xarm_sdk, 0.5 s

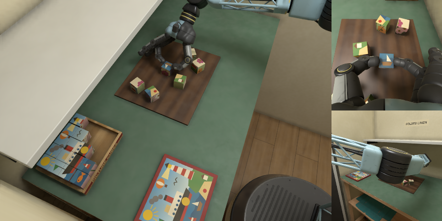R 836 -88 52, -1 71 -71, 100 5 3, 32, tips 0 -29 158, 30 113 166, 0 26 160, -30 114 166. Camera 482 459 738, 29 -45 -84, -83 -56 1
arm.set_servo_cartesian([836.3, -87.5, 51.6, 177.6, -45.0, 94.4])
arm.set_gripper_position(179)
arm.move_thumb(0.0, -29.2, 157.8)
arm.move_index(30.3, 112.5, 166.4)
arm.move_middle(0.0, 26.2, 159.8)
arm.move_ring(-30.3, 113.8, 166.0)

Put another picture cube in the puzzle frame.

arm.set_servo_cartesian([833.6, -35.5, 99.7, 177.6, -44.8, 84.4])
arm.set_gripper_position(94)
arm.move_thumb(0.0, -27.2, 156.8)
arm.move_index(30.3, 111.1, 167.3)
arm.move_middle(0.0, 23.2, 158.8)
arm.move_ring(-30.3, 110.6, 167.5)
